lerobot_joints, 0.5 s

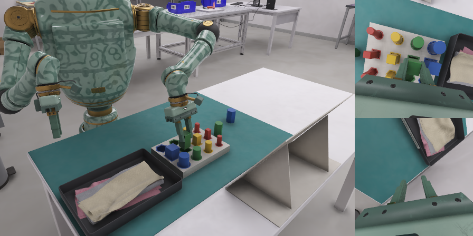R joints 41 18 -31 117 135 158 61, 496 -158 906, 34 0 -94, 94 0 34, 39. L joints 94 44 -108 97 86 -78 105, 556 259 840, 29 11 -95, 36 -93 0, 29. Torso joints 296. Base. Camera 1296 -50 1367, -82 30 -49, 34 94 1
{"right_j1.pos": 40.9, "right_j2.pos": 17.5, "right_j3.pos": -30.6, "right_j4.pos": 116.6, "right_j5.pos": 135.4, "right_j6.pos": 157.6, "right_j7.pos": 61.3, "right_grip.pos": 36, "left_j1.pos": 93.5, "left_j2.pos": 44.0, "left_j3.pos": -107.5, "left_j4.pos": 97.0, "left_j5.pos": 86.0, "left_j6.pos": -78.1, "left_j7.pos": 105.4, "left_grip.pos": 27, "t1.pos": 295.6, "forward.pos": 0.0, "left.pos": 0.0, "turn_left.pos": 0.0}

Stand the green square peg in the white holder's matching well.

{"right_j1.pos": 40.9, "right_j2.pos": 17.5, "right_j3.pos": -30.6, "right_j4.pos": 116.6, "right_j5.pos": 135.4, "right_j6.pos": 157.6, "right_j7.pos": 61.3, "right_grip.pos": 36, "left_j1.pos": 93.0, "left_j2.pos": 43.9, "left_j3.pos": -107.4, "left_j4.pos": 96.3, "left_j5.pos": 85.7, "left_j6.pos": -77.5, "left_j7.pos": 104.3, "left_grip.pos": 17, "t1.pos": 295.6, "forward.pos": 0.0, "left.pos": 0.1, "turn_left.pos": 0.0}
